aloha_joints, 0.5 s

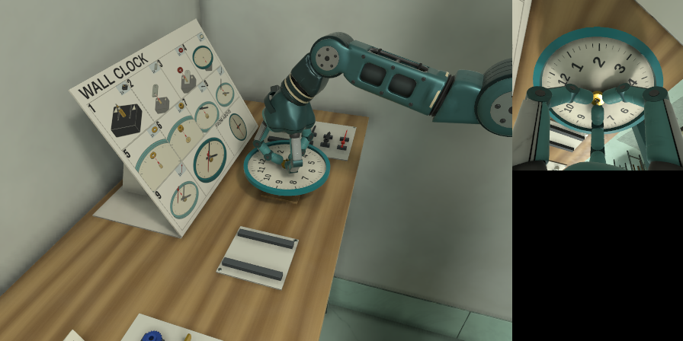R joints -48 21 81 9 -63 168, 396 369 910, -1 0 -100, -52 -85 0, 15, tips 0 -16 136, 14 8 136, -14 8 136. Torso joints 793. Base. Camera -207 576 1354, 79 -19 -58, -24 -97 -2
[-0.829, 0.364, 1.416, 0.148, -1.099, 2.930, 0.10, 0.000, -0.016, 0.136, 0.014, 0.008, 0.136, -0.014, 0.008, 0.136, 0.793, 0.000, 0.000, 0.000]

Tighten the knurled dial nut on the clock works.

[-0.802, 0.374, 1.397, 0.286, -1.132, 2.710, 0.11, 0.000, -0.017, 0.136, 0.015, 0.009, 0.136, -0.015, 0.008, 0.136, 0.793, 0.000, 0.000, 0.000]
